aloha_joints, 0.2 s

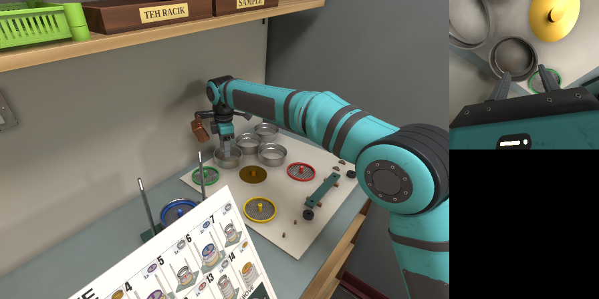R joints -1 27 72 0 81 -70, 922 7 883, 0 -1 -100, -94 33 0, 58. Base. Camera 252 413 1407, 71 -43 -56, -54 -84 -3
[-0.010, 0.468, 1.254, -0.008, 1.415, -1.221, 0.52, 0.000, 0.000, 0.000]

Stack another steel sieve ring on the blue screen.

[0.019, 0.495, 1.227, 0.001, 1.413, -1.303, 0.52, 0.000, 0.000, 0.000]
